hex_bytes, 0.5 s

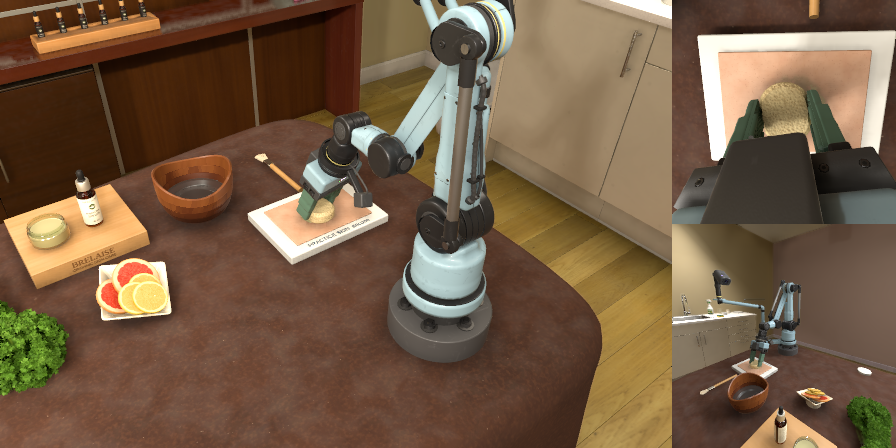R -32 656 894, -29 91 29, 70 0 71, 50. Camera 702, 1 62 79, 100 -1 0

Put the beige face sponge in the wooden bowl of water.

85492A8258008008007A8
